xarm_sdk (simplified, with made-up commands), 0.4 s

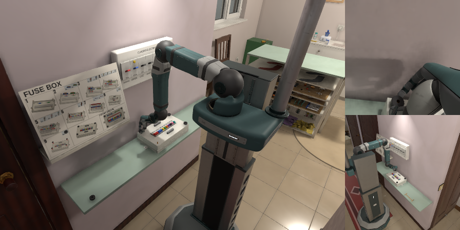R 52 -521 83, 29 -21 -93, -42 -90 7, 11, tips 16 28 124, 15 63 125, 6 45 63. Base. Camera 753 338 936, -63 -54 -56, -66 75 3
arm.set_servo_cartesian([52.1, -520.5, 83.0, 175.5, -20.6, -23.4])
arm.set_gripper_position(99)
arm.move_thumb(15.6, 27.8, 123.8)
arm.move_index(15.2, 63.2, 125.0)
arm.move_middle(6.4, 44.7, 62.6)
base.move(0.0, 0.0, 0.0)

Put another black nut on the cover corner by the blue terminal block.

arm.set_servo_cartesian([51.8, -520.0, 83.4, 175.6, -20.7, -23.2])
arm.set_gripper_position(194)
arm.move_thumb(15.7, 21.2, 123.8)
arm.move_index(15.2, 72.4, 125.0)
arm.move_middle(6.4, 43.7, 68.1)
